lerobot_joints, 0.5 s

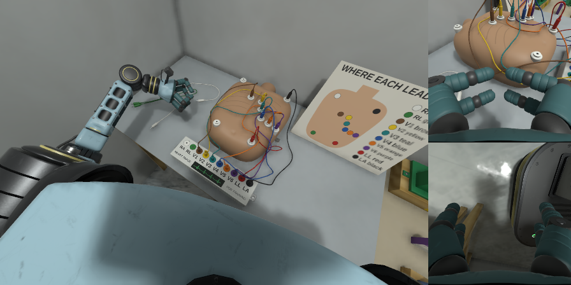R joints -43 7 0 58 -163 19 75, -52 -290 429, -5 0 -100, -5 100 0, 112, tips 19 -66 131, 19 66 131, -19 66 131, -19 -66 131. L joints 5 43 3 98 103 -74 23, 488 239 925, 32 -85 -43, -94 -35 0, 12, tips 19 14 108, 19 -14 107, -19 -14 107, -19 14 108. Torso joints 678. Base. Head 20 62. Camera 111 22 1359, 44 16 -88, 33 -94 0
{"right_j1.pos": -43.1, "right_j2.pos": 6.6, "right_j3.pos": 0.3, "right_j4.pos": 58.4, "right_j5.pos": -163.4, "right_j6.pos": 18.6, "right_j7.pos": 75.1, "right_grip.pos": 100, "right_thumb_x.pos": 18.6, "right_thumb_y.pos": -66.0, "right_thumb_z.pos": 131.1, "right_index_x.pos": 18.6, "right_index_y.pos": 65.9, "right_index_z.pos": 131.1, "right_middle_x.pos": -18.6, "right_middle_y.pos": 65.8, "right_middle_z.pos": 131.2, "right_ring_x.pos": -18.6, "right_ring_y.pos": -65.9, "right_ring_z.pos": 131.1, "left_j1.pos": 5.2, "left_j2.pos": 43.3, "left_j3.pos": 2.7, "left_j4.pos": 98.3, "left_j5.pos": 102.6, "left_j6.pos": -74.4, "left_j7.pos": 23.0, "left_grip.pos": 11, "left_thumb_x.pos": 18.6, "left_thumb_y.pos": 14.3, "left_thumb_z.pos": 108.0, "left_index_x.pos": 18.6, "left_index_y.pos": -14.4, "left_index_z.pos": 107.3, "left_middle_x.pos": -18.6, "left_middle_y.pos": -13.9, "left_middle_z.pos": 107.4, "left_ring_x.pos": -18.6, "left_ring_y.pos": 14.0, "left_ring_z.pos": 107.6, "t1.pos": 677.8, "forward.pos": 0.0, "left.pos": 0.0, "turn_left.pos": 0.0, "pan.pos": 19.5, "tilt.pos": 62.0}

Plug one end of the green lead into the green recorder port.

{"right_j1.pos": -43.1, "right_j2.pos": 6.6, "right_j3.pos": 0.3, "right_j4.pos": 58.3, "right_j5.pos": -163.4, "right_j6.pos": 18.5, "right_j7.pos": 75.1, "right_grip.pos": 100, "right_thumb_x.pos": 18.6, "right_thumb_y.pos": -65.8, "right_thumb_z.pos": 131.2, "right_index_x.pos": 18.6, "right_index_y.pos": 65.7, "right_index_z.pos": 131.2, "right_middle_x.pos": -18.6, "right_middle_y.pos": 65.7, "right_middle_z.pos": 131.2, "right_ring_x.pos": -18.6, "right_ring_y.pos": -65.7, "right_ring_z.pos": 131.2, "left_j1.pos": 45.2, "left_j2.pos": 43.9, "left_j3.pos": -24.0, "left_j4.pos": 65.2, "left_j5.pos": 78.4, "left_j6.pos": -87.9, "left_j7.pos": 25.0, "left_grip.pos": 13, "left_thumb_x.pos": 18.6, "left_thumb_y.pos": 14.9, "left_thumb_z.pos": 109.4, "left_index_x.pos": 18.6, "left_index_y.pos": -15.9, "left_index_z.pos": 108.8, "left_middle_x.pos": -18.6, "left_middle_y.pos": -14.8, "left_middle_z.pos": 109.3, "left_ring_x.pos": -18.6, "left_ring_y.pos": 15.4, "left_ring_z.pos": 109.1, "t1.pos": 677.8, "forward.pos": 0.0, "left.pos": 0.0, "turn_left.pos": 0.0, "pan.pos": 19.4, "tilt.pos": 62.0}
